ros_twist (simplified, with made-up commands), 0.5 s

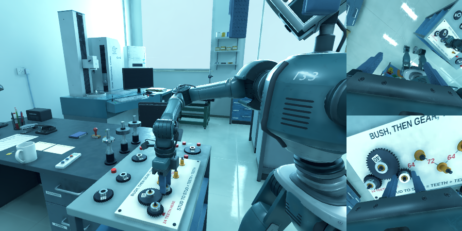R 407 -139 41, 0 0 -100, -45 -89 0, 37. L 341 240 492, 0 0 -100, 0 -100 0, 110. Base. Camera 462 427 445, -14 -96 -26, -99 14 0

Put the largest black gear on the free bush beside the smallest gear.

right_twist: {linear: {x: -0.044, y: -0.085, z: 0.083}, angular: {x: 0.00, y: 0.00, z: 0.00}}
right_gripper: {position: 0.043}
left_twist: {linear: {x: 0.000, y: 0.000, z: 0.000}, angular: {x: 0.00, y: 0.00, z: 0.00}}
left_gripper: {position: 0.110}
cmd_vel: {linear: {x: 0.000, y: 0.000}, angular: {z: 0.000}}
